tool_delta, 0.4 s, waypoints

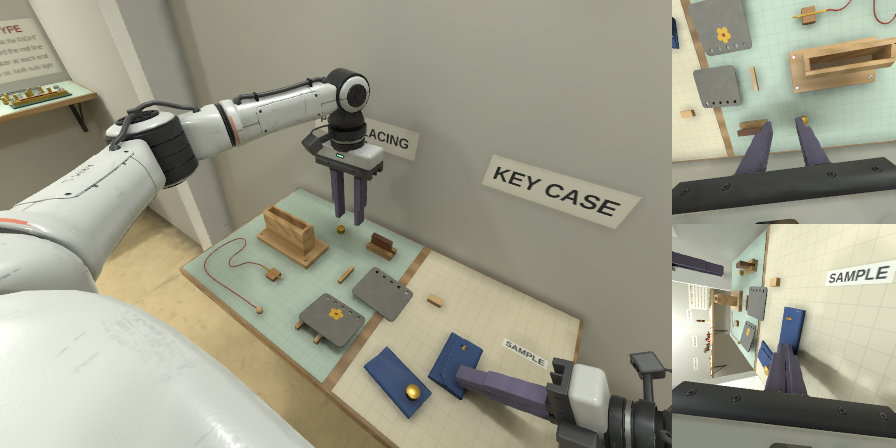R 202 484 187, -66 55 52, 44 84 -33, 0. L 30 424 505, 5 100 -4, -79 7 61, 40. Base. Camera 510, 0 67 75, 100 0 0

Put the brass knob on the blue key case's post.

R499503501499499500505 L483537542493500500500 B500500500
